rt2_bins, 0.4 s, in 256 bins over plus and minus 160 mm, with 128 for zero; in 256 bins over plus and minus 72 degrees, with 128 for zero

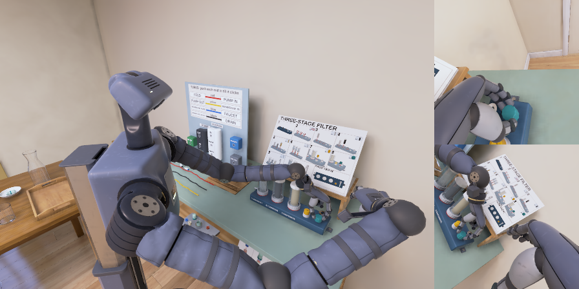R 698 -140 260, 29 31 -91, 22 90 38, 96, tips 15 -12 123, 21 106 124, 4 106 125, -13 107 122, -28 104 102. L 704 54 70, -5 -17 -98, -98 21 1, 20, tips 15 -30 124, 24 -65 125, 5 -65 125, -10 -43 56, -22 -42 51. Base. Camera 213 -602 742, 9 91 -41, 99 -12 -3

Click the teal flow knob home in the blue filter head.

0 128 128 128 128 128 128 0 128 128 128 128 128 128 128 128 128 128 128 128 128 128 128 128 128 120 128 128 128 242 128 128 128 128 128 128 128 128 128 128 128 128 128 128 128 128 128 128
